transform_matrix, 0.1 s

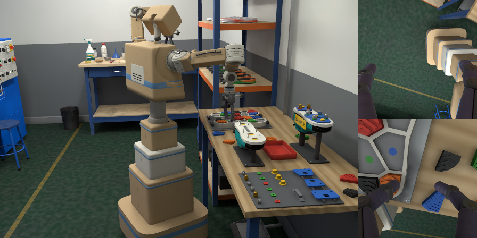R 271 -366 75, 0 1 -100, -24 -97 -1, 54, tips 0 -36 146, 0 35 146. L 286 372 384, 0 0 -100, 0 -100 0, 126, tips 0 75 146, 0 -74 147. Base. Camera -857 -1842 649, 46 84 -30, 87 -49 -2
right matrix: 0.971 -0.237 0.001 0.271 -0.237 -0.971 0.008 -0.366 -0.001 -0.008 -1.000 0.075; gripper: 0.054; thumb: 0.000 -0.036 0.146; index: 0.000 0.035 0.146
left matrix: 1.000 0.001 -0.002 0.286 0.001 -1.000 -0.001 0.372 -0.002 0.001 -1.000 0.384; gripper: 0.126; thumb: 0.000 0.075 0.146; index: 0.000 -0.074 0.147
base: 0.000 0.000 0.000

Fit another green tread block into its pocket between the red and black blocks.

right matrix: 0.796 -0.605 -0.003 0.271 -0.605 -0.796 0.001 -0.391 -0.003 0.001 -1.000 0.072; gripper: 0.055; index: 0.000 0.035 0.147
left matrix: 1.000 0.001 -0.002 0.286 0.001 -1.000 -0.001 0.372 -0.002 0.001 -1.000 0.385
